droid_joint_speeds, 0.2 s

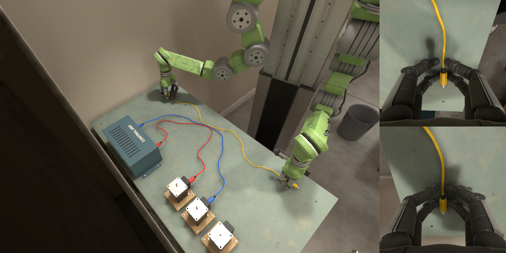R joints 68 -27 66 65 132 132 73, 218 -535 15, 0 0 -100, 99 -16 0, 9, tips 19 -10 146, 18 15 146, -18 16 147, -18 -15 147. L joints 1 -38 52 96 124 143 113, 352 204 16, 0 0 -100, -99 17 0, 8, tips 18 10 146, 18 -14 146, -18 -12 147, -18 17 147. Torso joints 746. Base. Camera 844 163 814, -48 -44 -76, -60 79 -8

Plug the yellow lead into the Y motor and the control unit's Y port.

[0.01, 0.00, 0.00, 0.00, 0.01, 0.01, -0.01, 0.98, 0.000, 0.012, 0.000, 0.000, -0.011, 0.000, 0.000, -0.005, -0.001, 0.000, 0.000, 0.000, 0.00, 0.00, 0.00, 0.00, 0.00, 0.00, 0.00, 1.00, 0.000, -0.014, 0.000, 0.000, 0.011, 0.000, 0.000, -0.014, -0.001, 0.000, 0.010, 0.001, 0.000, 0.000, 0.000, 0.00]
